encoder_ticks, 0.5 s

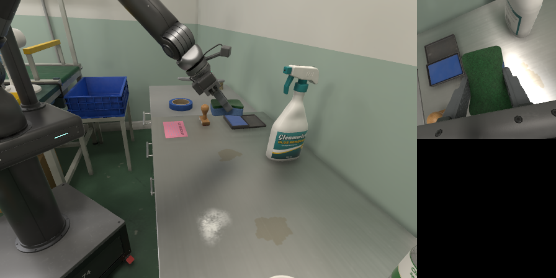R joints -46 31 -17 103 -119 -12 -60, 637 393 130, 51 40 -76, 61 -79 0, 51. Camera 900 -180 359, -42 76 -50, 86 51 5
1526,2399,1855,3222,696,1907,1369,51

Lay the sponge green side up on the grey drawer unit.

1375,2403,1800,3195,630,1879,1462,50
